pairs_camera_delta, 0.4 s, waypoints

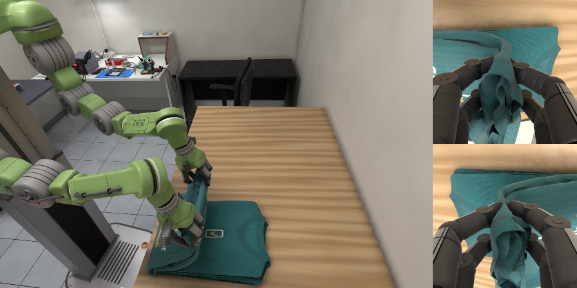R -65 258 662, 33 74 58, -94 20 29, 1, tips 18 -7 146, 18 10 148, -18 13 149, -18 -6 146. L -45 129 815, 33 74 59, 94 -19 -29, 2, tips 18 3 147, 18 -15 148, -18 -13 147, -18 6 146. Base. Camera 809, -7 -76 -64

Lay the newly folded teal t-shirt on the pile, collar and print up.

R: position x=+44 y=+26 z=+16 rotation rx=+0.3 ry=-1.1 rz=+1.3 grip=-1 thumb thumb_x=+0 thumb_y=+31 thumb_z=-21 index index_x=+0 index_y=-47 index_z=-35 middle middle_x=+0 middle_y=-47 middle_z=-34 ring ring_x=+0 ring_y=+43 ring_z=-33 | L: position x=+43 y=+26 z=+17 rotation rx=+0.1 ry=-1.0 rz=+1.2 grip=-2 thumb thumb_x=+0 thumb_y=-32 thumb_z=-22 index index_x=+0 index_y=+45 index_z=-30 middle middle_x=+0 middle_y=+44 middle_z=-31 ring ring_x=+0 ring_y=-42 ring_z=-33 | base forward=+0 left=+0 turn_left=+0.0
